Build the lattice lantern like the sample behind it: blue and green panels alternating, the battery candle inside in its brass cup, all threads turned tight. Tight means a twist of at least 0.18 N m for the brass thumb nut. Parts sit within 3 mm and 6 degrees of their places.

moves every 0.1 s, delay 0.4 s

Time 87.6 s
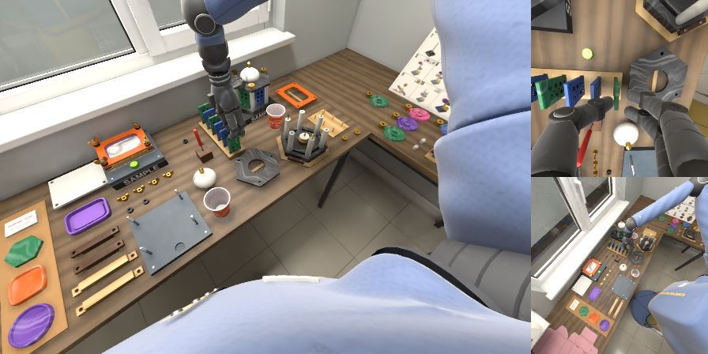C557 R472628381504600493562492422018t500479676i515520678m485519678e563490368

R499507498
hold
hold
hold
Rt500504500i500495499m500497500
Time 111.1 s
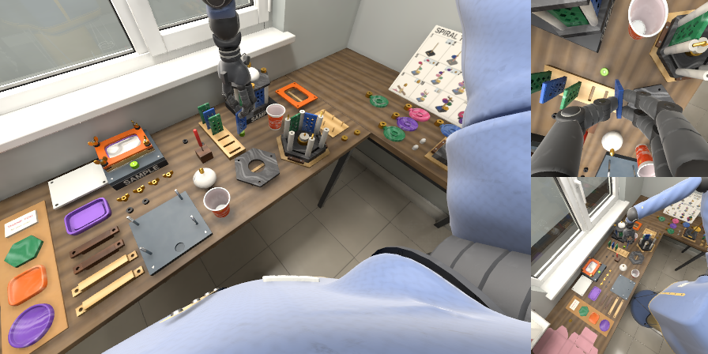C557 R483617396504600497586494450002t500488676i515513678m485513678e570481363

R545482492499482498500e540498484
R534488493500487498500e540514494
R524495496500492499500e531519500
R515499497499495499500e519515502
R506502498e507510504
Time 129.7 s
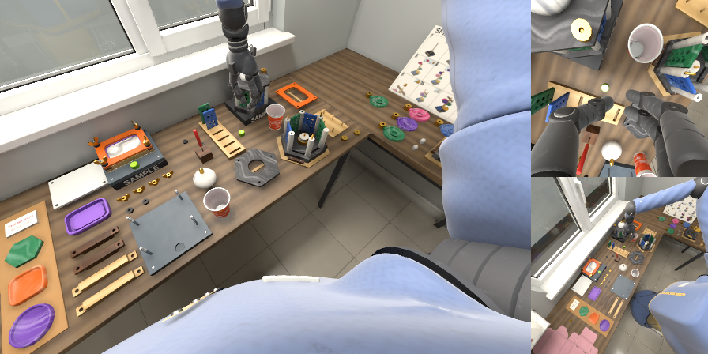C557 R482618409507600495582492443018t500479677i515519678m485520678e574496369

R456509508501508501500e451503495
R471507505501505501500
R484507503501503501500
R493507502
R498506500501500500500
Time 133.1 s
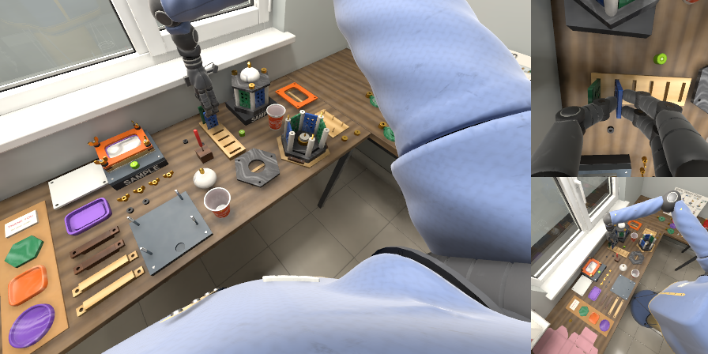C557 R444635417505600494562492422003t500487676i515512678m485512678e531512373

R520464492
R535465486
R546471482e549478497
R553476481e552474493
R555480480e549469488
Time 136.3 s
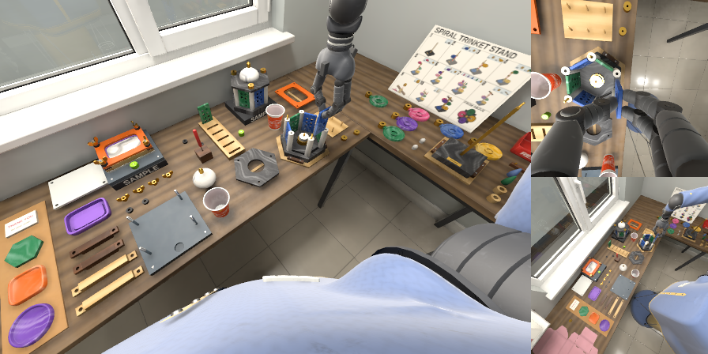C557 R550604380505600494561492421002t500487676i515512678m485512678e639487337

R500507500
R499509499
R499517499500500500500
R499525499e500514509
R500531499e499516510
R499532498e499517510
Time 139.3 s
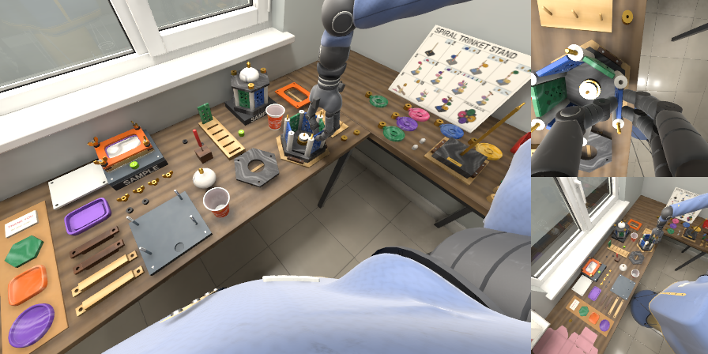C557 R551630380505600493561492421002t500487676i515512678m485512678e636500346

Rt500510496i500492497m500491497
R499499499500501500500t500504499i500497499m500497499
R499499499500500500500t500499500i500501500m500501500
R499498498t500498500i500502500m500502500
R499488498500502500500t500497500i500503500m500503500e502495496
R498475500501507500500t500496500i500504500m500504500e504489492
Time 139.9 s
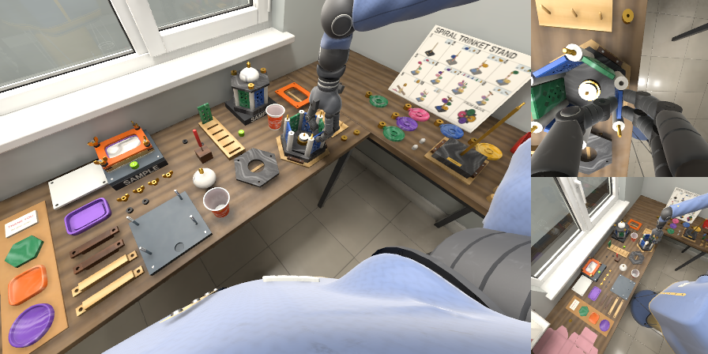C557 R551631380505600493561492421002t500487676i515512678m485512678e636501347

R490460502503516501500t500488500i500512500m500511500e505485489
R480452506505526502500m500511500e501483490
R464458512505534503500e488486501
R451473517505539503500e475492514
R445489519505541504500e470500521
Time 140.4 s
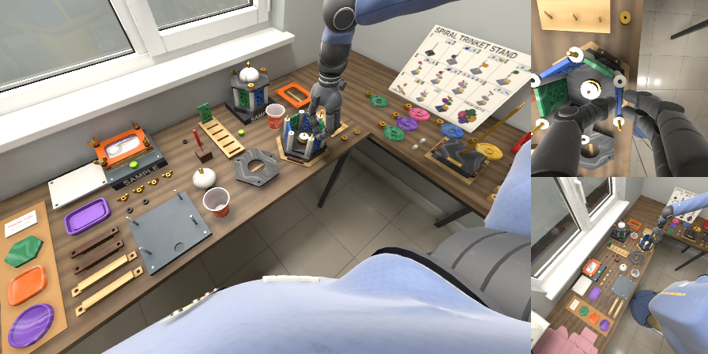C557 R550628380505600493559492419008t500484677i515515678m485515678e637498345

R446500518505541506500t500499500e472507522
R449505517505541507500e475510521
R450506516504541508500e475513521
R449506517504542510500e475516521
R449506518503543511500e474519521
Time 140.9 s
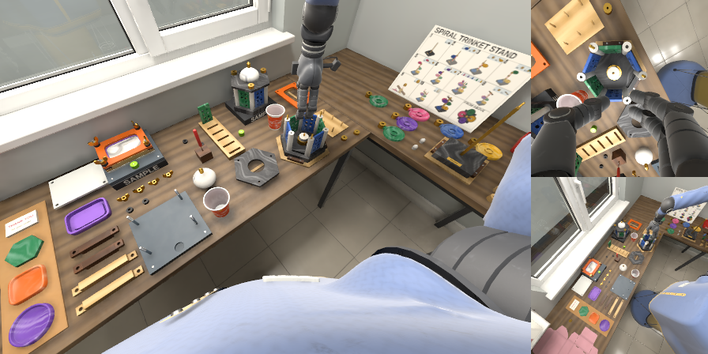C557 R530609388498600502497502400031t500473677i515526678m485526678e628491348

R449506518502543512500e474519520
R448507517501543513500e473520519
R448506517501543514500e471522519
R447506518500543515500e471523518
R445507519499542516500e468524518
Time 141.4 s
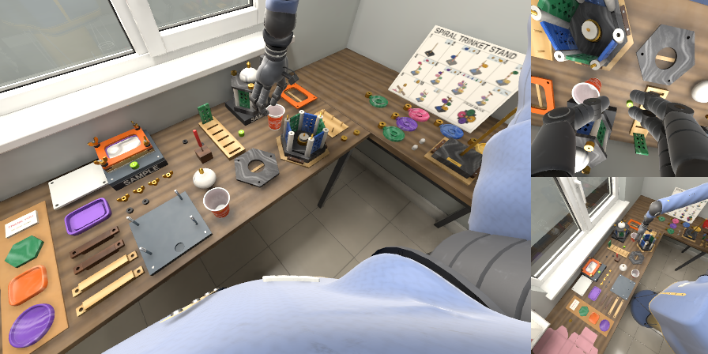C557 R502613398489599513426501433032t500472677i515526678m485527678e611496360

R443508519498542517500e465527518
R441508520498540517500e464528517
R440510521498538517500e461530516
R447512518498532515500e465529513
R456514514498524513500e470528510
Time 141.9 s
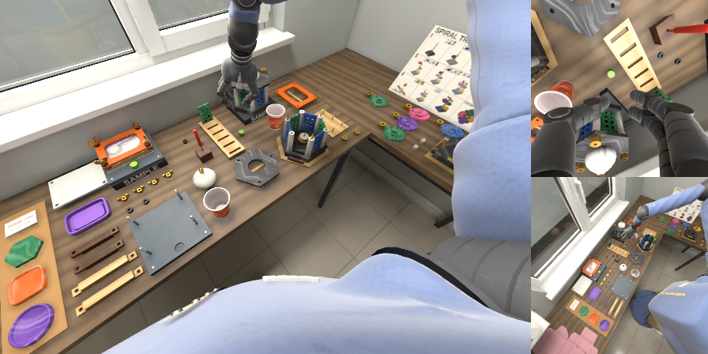C557 R474616408480595524403478507032t500472677i515526678m485527678e593506370

R471515510499516509500
R484515505500510506500
R494511502501505504500
R498509500501502502500
R500504499
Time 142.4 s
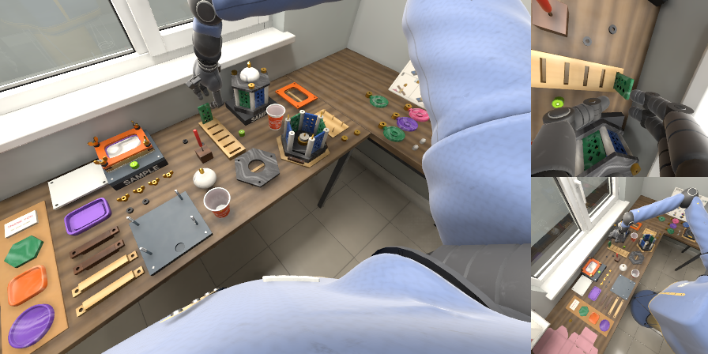C557 R447622418473591532432458561032t500472677i515526678m485527678e572519377

hold
hold
hold
hold
hold
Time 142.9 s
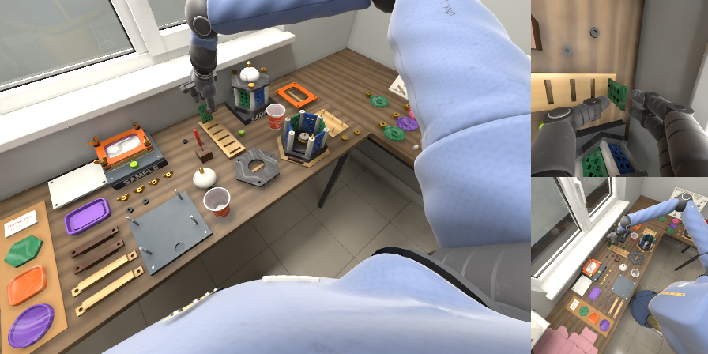C557 R440628421471589535445454570032t500472677i515526678m485527678e569525378

R499499499
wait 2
R498501503
R496504507
R495507507499501499500
R495509505
R497509502497500498500
R499508500495500496500e485501501
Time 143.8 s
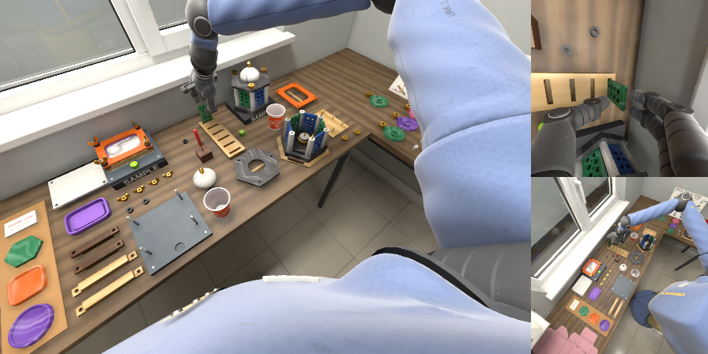C557 R440629421471589536445454569032t500472677i515526678m485527678e569526379

R499504499493500493500
R499501499491500492500
R499499499490500492500
R499497500491500493500
R499496499495500495500
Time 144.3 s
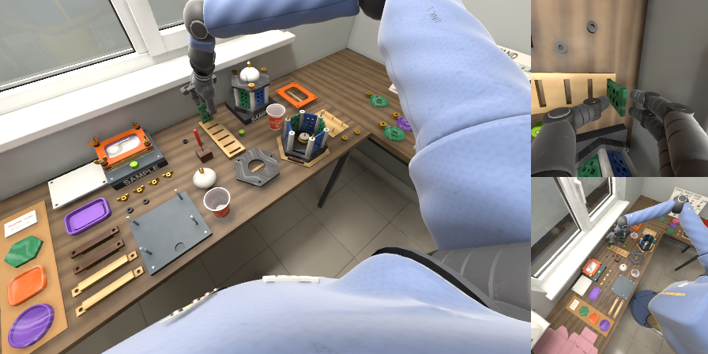C557 R439635424474592531444460572032t500472677i515526678m485527678e563528379

hold
hold
R500499499500500500500
Rt500505500i500496500m500495500
Rt500506500i500495500
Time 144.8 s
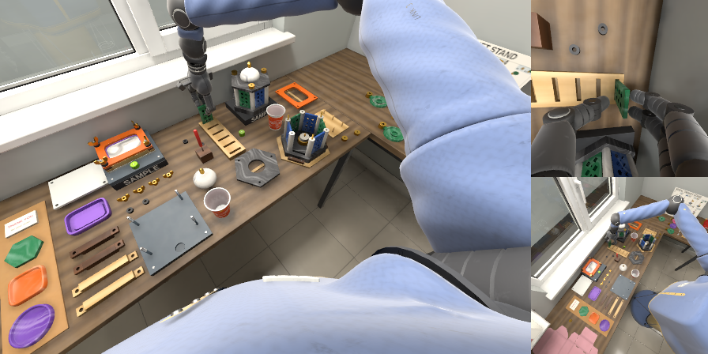C557 R439635423486598517439478577032t500472677i515526678m485527678e552526379

Rm500495500
Rt500506500i500495500m500495500
Rt500506500i500495500m500495500
Rt500506500i500495500m500495500
R499499499t500506500i500495500m500495500
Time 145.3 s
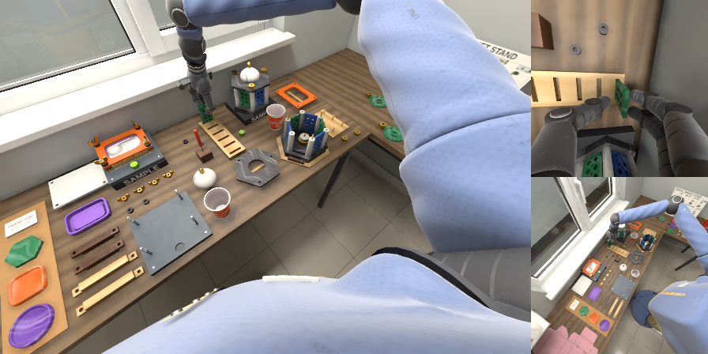C557 R439635424486598516439479577028t500474677i515525678m485525678e551526379

Rt500505500i500495500m500495500
Rt500505500i500495500m500495500
Rt500506500i500495500m500494500
Rt500503499i500498499m500498499
Rt500508496i500495497m500494497
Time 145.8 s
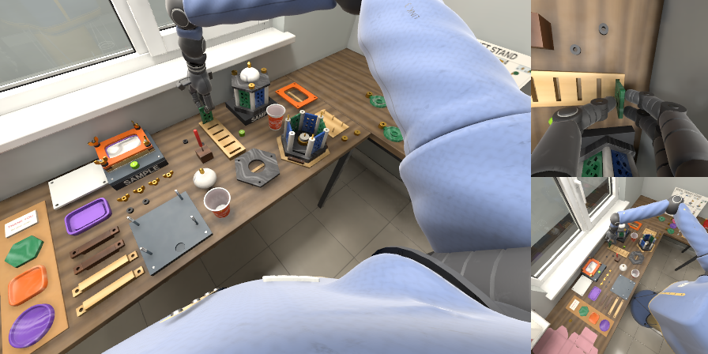C557 R439635424486598516439479577012t500483677i515518678m485517678e551526379

Rt500513493i500490495m500490495
Rt500515493i500489496m500488495
Ri500489496
hold
hold
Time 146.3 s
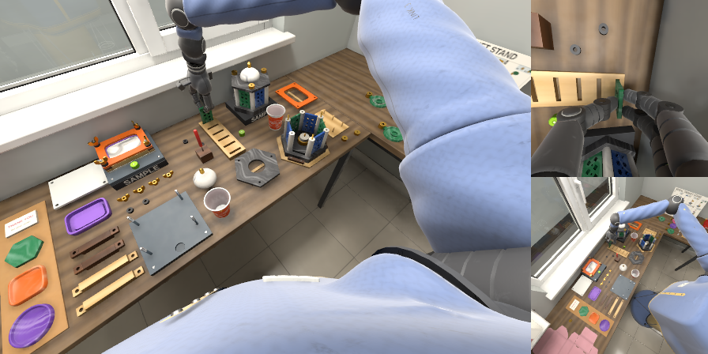C557 R439635424486598516439479577004t500488677i515514678m485514678e551526379

R500497498
R500495498501500500500
R501493497502500502500
R502492495503500503500
R504490495504500503500
R504487493504499502500
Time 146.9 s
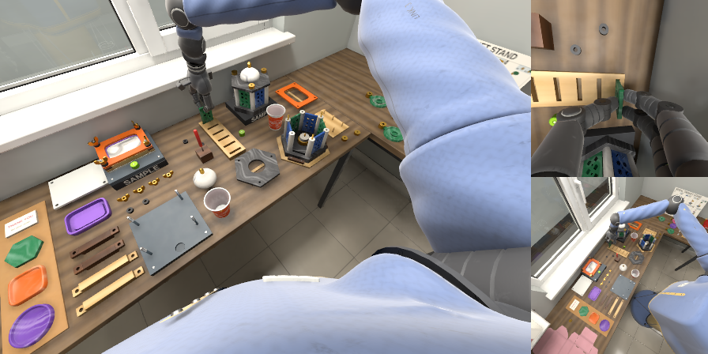C557 R439635423486598517439478577002t500488676i515513678m485513678e551526379

R507483493502497501500e513490498
R511480492501493499500
R525477488500486496500
R540476481500479493500
R550476477500473492500e542476491
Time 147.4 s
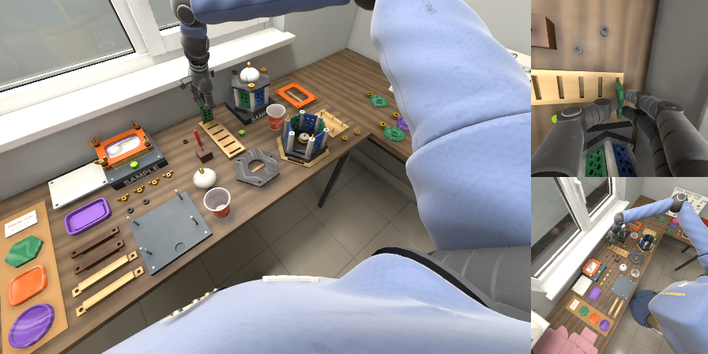C557 R441630421482596522440471574002t500488676i515513678m485513678e558524379

R554478474500468492500e544475488
R554480474499464491500e544477486
R553482474498462491500e541480485
R553482475498461492500e541479483
R553483475498461492500
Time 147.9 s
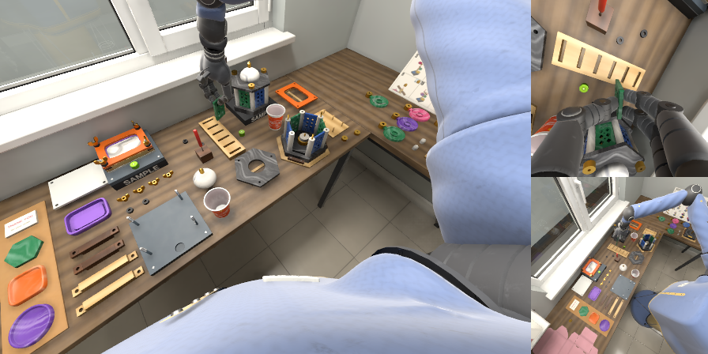C557 R460618412484597518415477547002t500488676i515513678m485513678e574513375

R553484475497461493500
R554485474497461494500
R554484474496461495500e540487478
R555484474496462496500e540486475
R555486473496465496500
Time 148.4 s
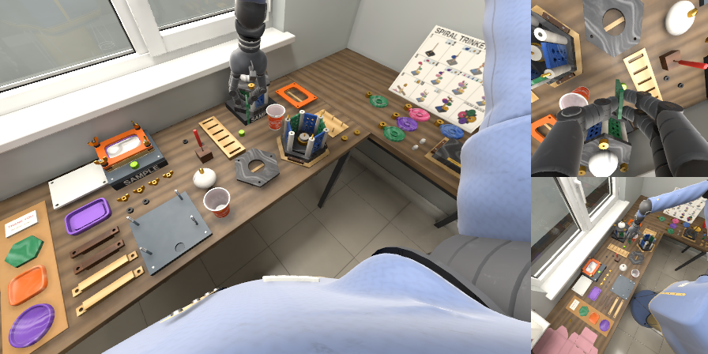C557 R489609399489599507403490478002t500488676i515513678m485513678e598500366

R554488474496468497500e539493474
R546492478497474498500e531486473
R537497482497481499500e524485476
R525502487498488499500
R515505492498493499500
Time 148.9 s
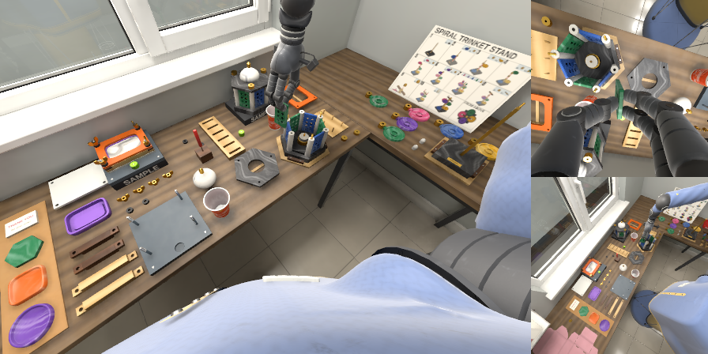C557 R516602386493600498434494425002t500488676i515513678m485513678e622493353

R506507496499496499500
R501506499
R499503499500500499500
hold
hold
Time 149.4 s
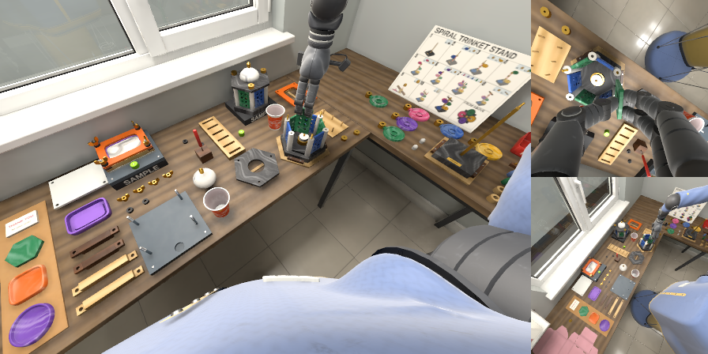C557 R535603378496600492462491408002t500488676i515513678m485513678e634489343

hold
hold
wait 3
R500501499499500501500
R501505499
R501507499
